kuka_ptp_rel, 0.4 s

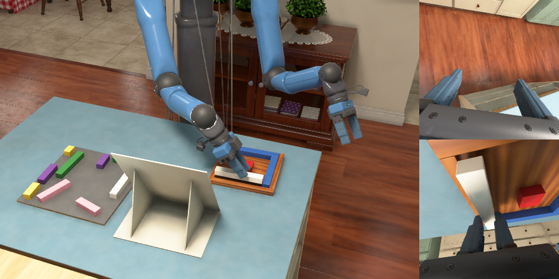R joints -13 29 78 28 -81 -47, 652 25 55, 28 54 -79, -89 46 0, 22. L joints 20 14 110 0 -84 -154, 599 402 106, 60 22 -77, 62 -74 27, 94. Torso joints 612. Base. Camera 1862 -331 1031, -81 16 -56, 18 98 2

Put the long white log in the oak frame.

R: PTP_REL {A1 0.02, A2 0.10, A3 -2.39, A4 0.19, A5 2.01, A6 -1.11}
R: GRIP(17.4)
